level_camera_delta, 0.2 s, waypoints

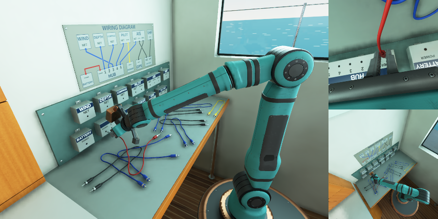R -263 467 702, -66 64 39, -51 0 -86, 14. Camera 531, -2 44 90, 100 4 0

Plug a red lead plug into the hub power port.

R492500504500500500486
